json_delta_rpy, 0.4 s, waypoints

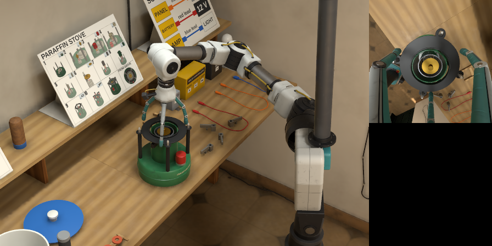R 571 -220 212, 5 -2 -100, 8 -100 3, 175, tips 0 -95 200, 82 48 200, -81 49 200. Base. Camera 250 1509 1534, 11 -80 -59, -99 -15 2

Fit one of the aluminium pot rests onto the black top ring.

{"arm": {"position": {"x": 3.9, "y": -18.0, "z": 26.0}, "rotation": {"roll": -0.7, "pitch": -7.8, "yaw": 0.5}, "grip": 0.90, "thumb": {"thumb_x": 0.0, "thumb_y": 11.2, "thumb_z": 0.1}, "index": {"index_x": -10.1, "index_y": -6.6, "index_z": 0.1}, "middle": {"middle_x": 8.0, "middle_y": -6.8, "middle_z": 0.1}}, "base": {"forward": 0.0, "left": -0.1, "turn_left": 0.0}}
